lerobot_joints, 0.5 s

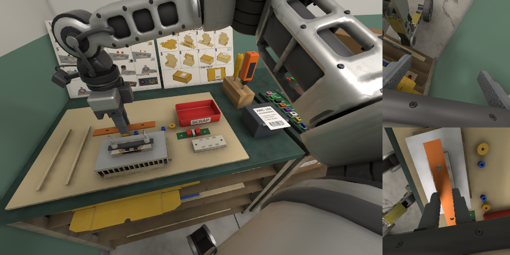R joints 114 16 -108 91 -67 79 -3, 438 -26 143, 1 0 -100, 95 -30 0, 21. L joints 132 -2 47 142 33 79 29, 19 375 246, 0 0 -100, 0 100 0, 110. Torso joints 283. Base. Head -30 45. Camera 110 -41 409, 61 -36 -70, -51 -86 0
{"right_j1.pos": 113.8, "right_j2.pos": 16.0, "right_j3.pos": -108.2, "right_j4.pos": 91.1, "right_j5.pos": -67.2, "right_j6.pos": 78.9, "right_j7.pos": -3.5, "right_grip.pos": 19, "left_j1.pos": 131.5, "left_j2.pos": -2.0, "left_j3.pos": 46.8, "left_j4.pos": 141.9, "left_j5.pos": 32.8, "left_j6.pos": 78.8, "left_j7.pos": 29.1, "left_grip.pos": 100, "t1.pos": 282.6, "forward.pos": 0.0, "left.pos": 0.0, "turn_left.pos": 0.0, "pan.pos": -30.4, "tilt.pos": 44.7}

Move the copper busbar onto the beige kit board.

{"right_j1.pos": 111.1, "right_j2.pos": 17.5, "right_j3.pos": -109.5, "right_j4.pos": 73.0, "right_j5.pos": -67.1, "right_j6.pos": 84.2, "right_j7.pos": -21.9, "right_grip.pos": 0, "left_j1.pos": 131.5, "left_j2.pos": -2.0, "left_j3.pos": 46.7, "left_j4.pos": 141.7, "left_j5.pos": 32.6, "left_j6.pos": 79.0, "left_j7.pos": 29.1, "left_grip.pos": 100, "t1.pos": 281.6, "forward.pos": 0.0, "left.pos": 0.0, "turn_left.pos": 0.0, "pan.pos": -30.4, "tilt.pos": 44.7}
